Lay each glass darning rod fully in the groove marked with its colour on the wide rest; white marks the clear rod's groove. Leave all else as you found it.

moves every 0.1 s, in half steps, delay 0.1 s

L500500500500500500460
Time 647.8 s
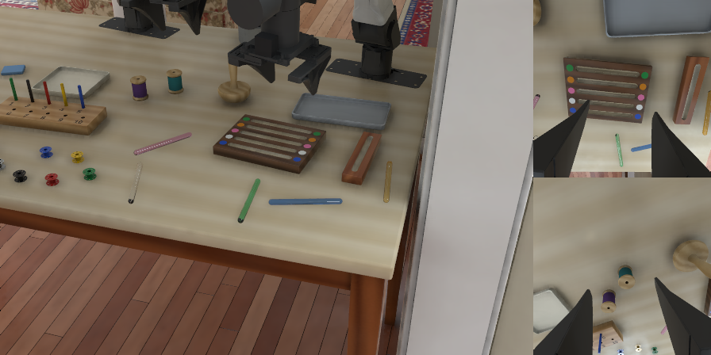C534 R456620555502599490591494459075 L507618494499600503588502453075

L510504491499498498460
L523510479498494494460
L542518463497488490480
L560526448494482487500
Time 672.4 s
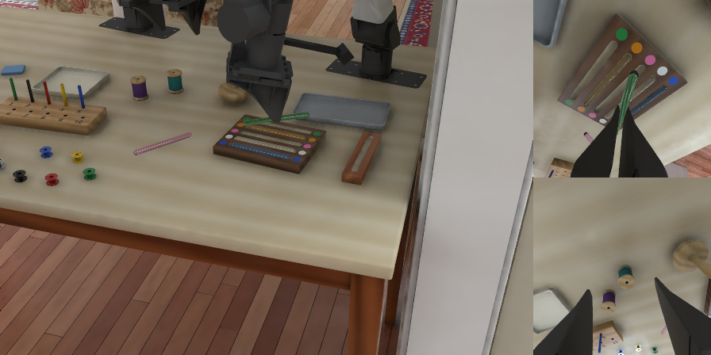C534 R456620555502599490591494459075 L502631491477597501506503400007

L514516550500560508500
L511518540500550508500
L509520531500536506500
L505516519499522504500
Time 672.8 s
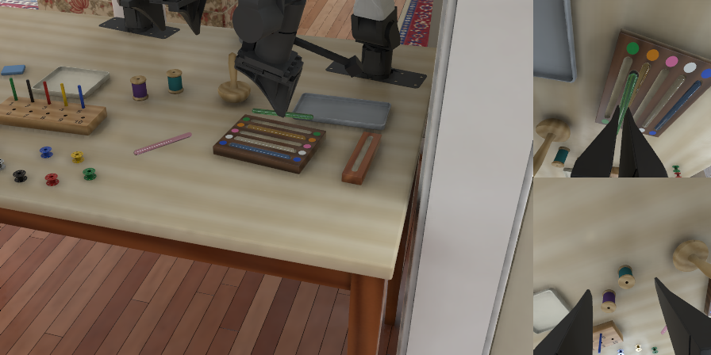C534 R456620555502599490591494459075 L504634500473596510471502404007

hold
hold
hold
L496508501499502502500
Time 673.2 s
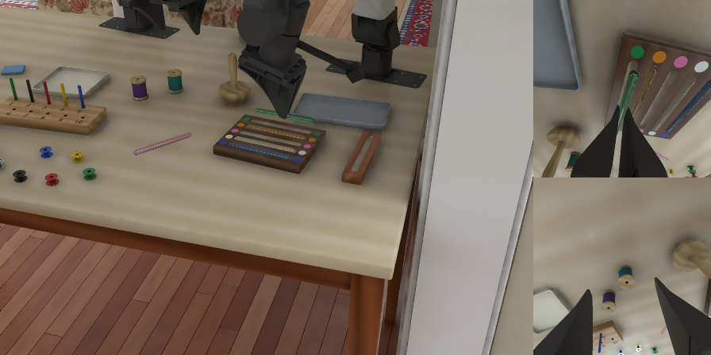C534 R456620555502599490591494459075 L505636501472595512465501406007

L493516504
L495520504
L496520501
L496516501
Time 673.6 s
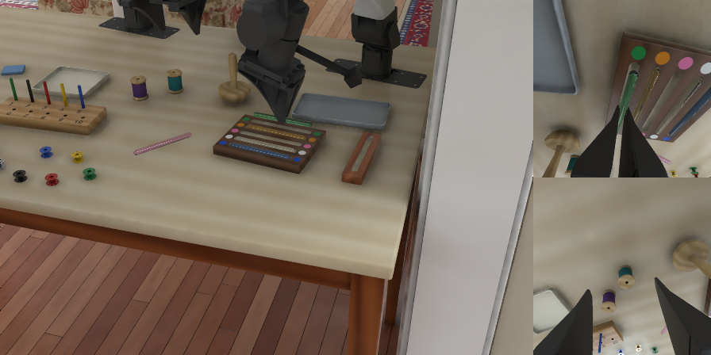C534 R456620555502599490591494459075 L504638502471595511464500407007

L498512501
hold
hold
hold
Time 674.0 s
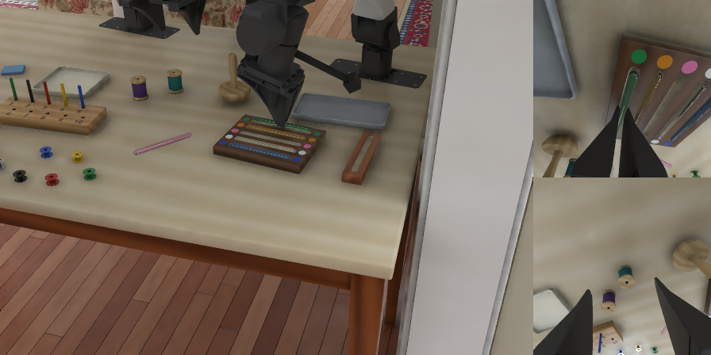C534 R456620555502599490591494459075 L504640502471595511464500407007

L498502501501500502517
hold
hold
hold
L497490503502498499500
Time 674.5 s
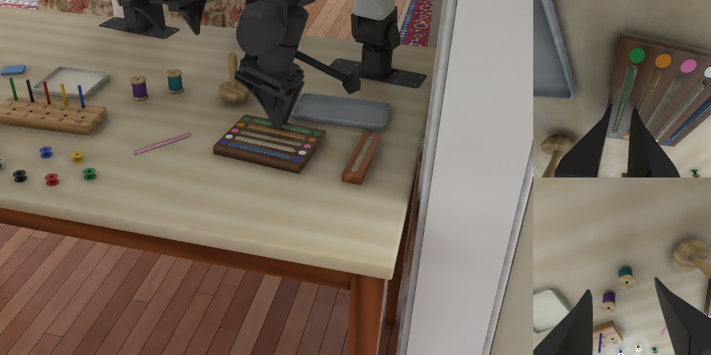C534 R456620555502599490591494459075 L504640502471595511464499407024

L490474503502494499500
L470460498501482498500
L443454491501468496500
L418460488500452494500
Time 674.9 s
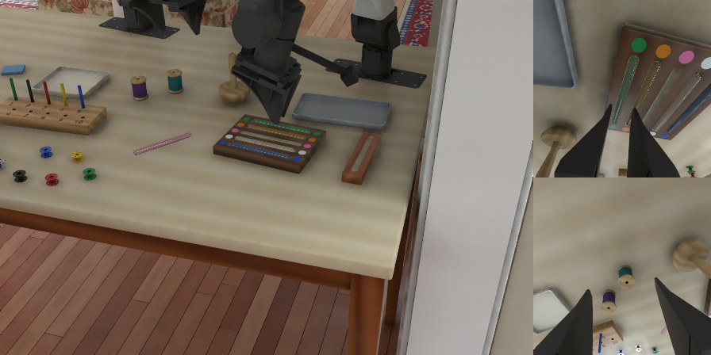C534 R456620555502599490591494459075 L502636502471595510468501405024

L399474487502440493500
L388488488502432493500
L384496487501430496500
L384504485499430496500
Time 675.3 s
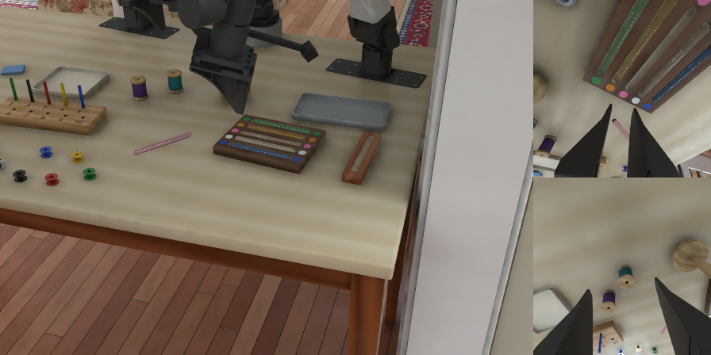C534 R456620555502599490591494459075 L484631499475597501503502400024

L383514483499432498500
L398522485500440500500
L420524487499450502500
L444524493498464501500
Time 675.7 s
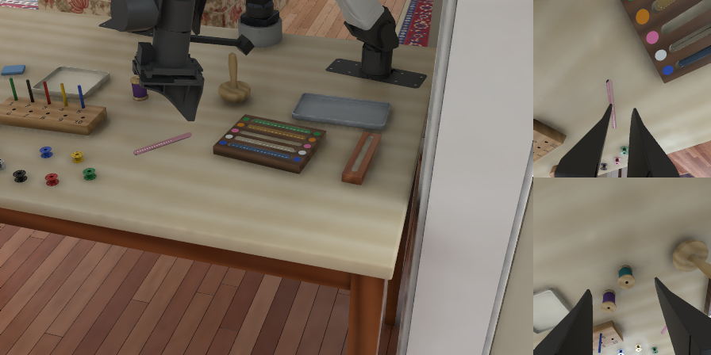C534 R456620555502599490591494459075 L462633496480598490545500411024

L463520496500478500500
L481516499500488500500
L492508500
hold
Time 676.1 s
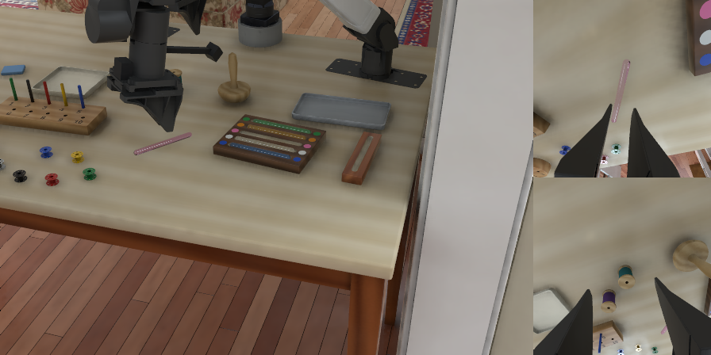C534 R456620555502599490591494459075 L454637494482597486560500420024

hold
hold
L498516501
L496528499
L493534498
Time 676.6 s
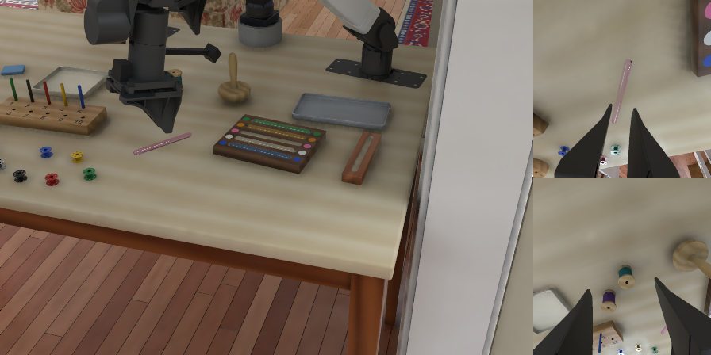C534 R456620555502599490591494459075 L454638494482597486561499421024

L493532498500498500500
L495528497
L497520497
L498512499
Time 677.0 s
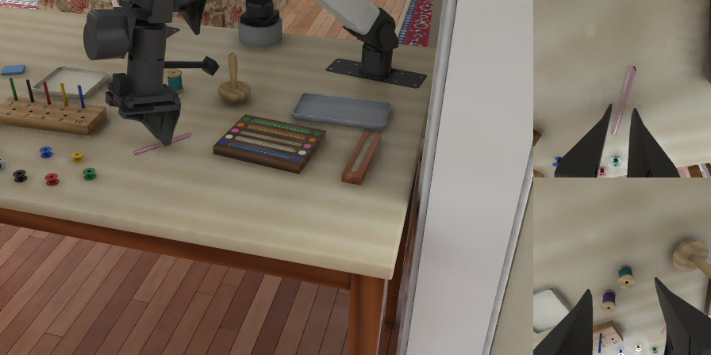C534 R456620555502599490591494459075 L453643494483597486561500421024

hold
hold
L500504500500500500483
hold
hold
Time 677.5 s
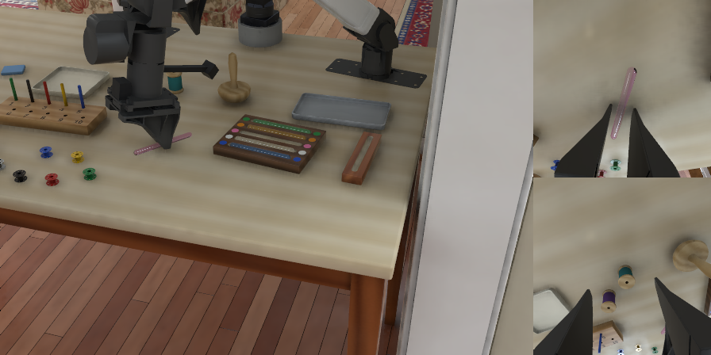C534 R456620555502599490591494459075 L452644494483597486561500421024

L499504498
L502494501499500498500
L509478504499502498497
L526460505499510498500
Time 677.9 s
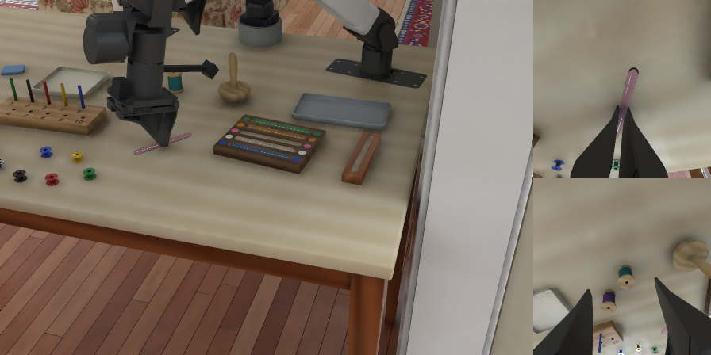C534 R456620555502599490591494459075 L452644494483597486561500421008

L546442508499524496500
L571442507500540494500
L592452501500552494500
L603468498500562494500
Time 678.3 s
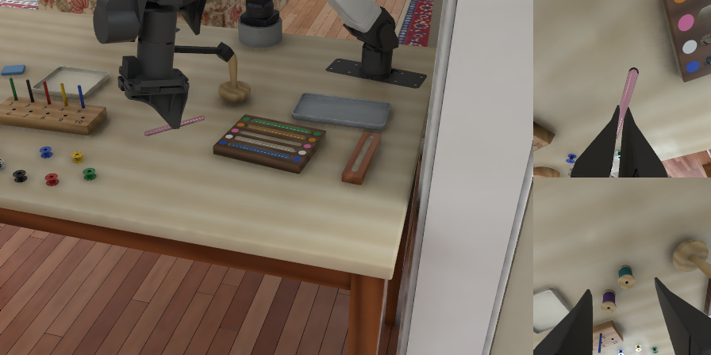C534 R456620555502599490591494459075 L460635496483598489549499413007

L605480497500566494500
L604494493501566496500
L601504490501566498500
L594514488501564498500
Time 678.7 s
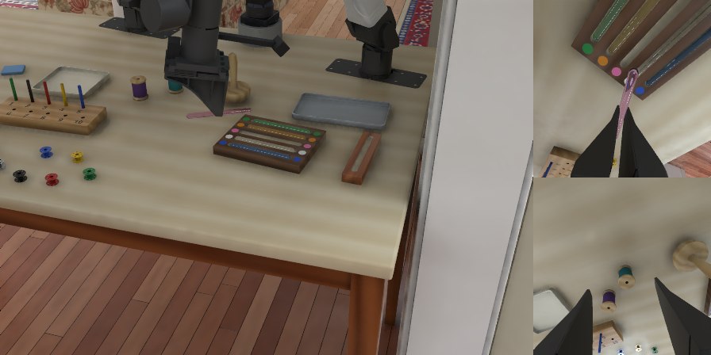C534 R456620555502599490591494459075 L480631495482598497510499400007

L584518489500558500500
L568520491501548502500
L546520495501534502500
L528518496501520502500
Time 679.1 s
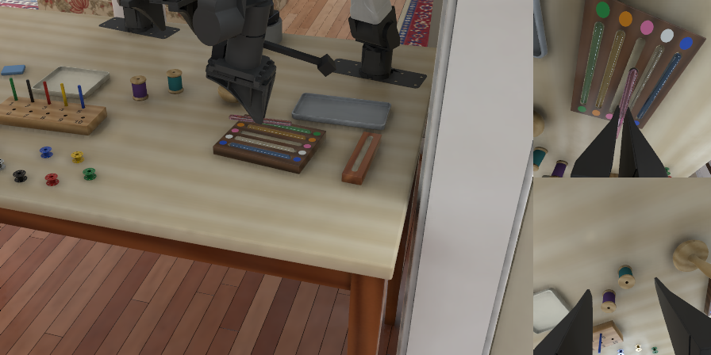C534 R456620555502599490591494459075 L496634492480598505473500404007

L512510499500510500500
hold
hold
L499508498
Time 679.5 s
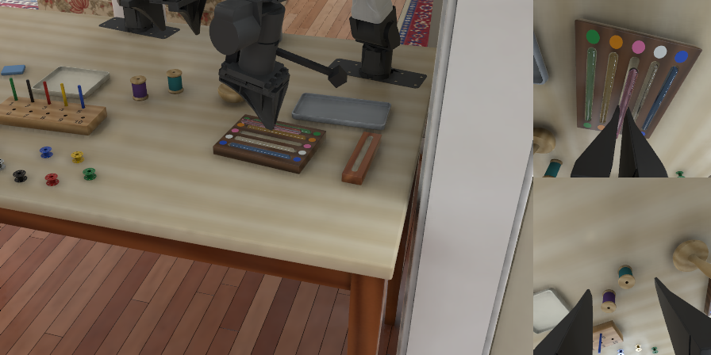C534 R456620555502599490591494459075 L499636492480598508464500407007

L499516498
L499520498
L502518499501502502500
L500514500
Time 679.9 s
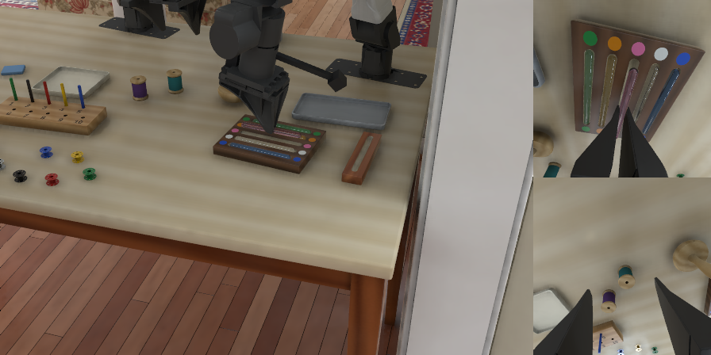C534 R456620555502599490591494459075 L499638492480598508464500407007

L500512500
L499508498500500500500
hold
hold
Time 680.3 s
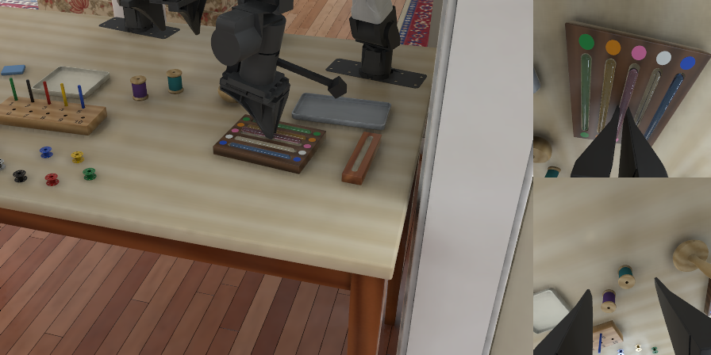C534 R456620555502599490591494459075 L499640492479598508463500407007

hold
L500500500500500500517
hold
hold
hold
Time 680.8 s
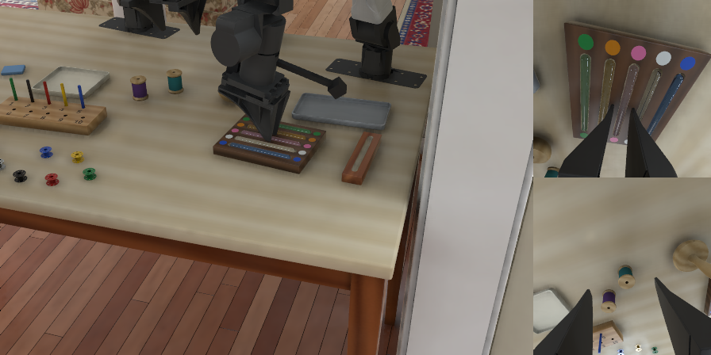C534 R456620555502599490591494459075 L499640492479598508463500407024

L501492502
L504478505
L510460514
L518448528
